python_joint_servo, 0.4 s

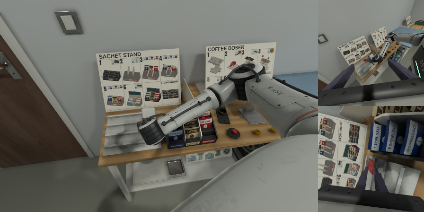R joints 72 41 -107 113 18 -86 23, 531 -236 57, 68 -30 -67, -61 26 -74, 22. L joints 68 45 -12 135 -76 89 25, 333 83 462, 34 -78 -53, -90 -44 7, 128. Torso joints 397. Base. Camera 139 -44 570, 60 -39 -70, -54 -84 0
right.servo_j([1.265, 0.709, -1.875, 1.972, 0.319, -1.494, 0.401])
right.gripper.move(0.022)
left.servo_j([1.185, 0.780, -0.208, 2.364, -1.319, 1.562, 0.433])
left.gripper.move(0.128)
torso.move(0.397)
base.move(0.000, 0.000, 0.000)

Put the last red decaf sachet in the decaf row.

right.servo_j([1.272, 0.703, -1.899, 1.960, 0.319, -1.478, 0.422])
left.servo_j([1.182, 0.780, -0.207, 2.365, -1.320, 1.561, 0.432])
